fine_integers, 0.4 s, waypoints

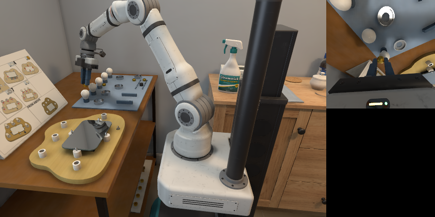R 591 -249 882, 13 25 -96, -90 43 -1, 20. Base. Camera 80 702 1261, 12 -88 -46, -99 -13 0
59075,-24896,88238,-15404,24397,2150,2008,0,0,0

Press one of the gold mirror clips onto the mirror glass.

52089,-14550,88765,-16345,23902,2318,41,22,1,0
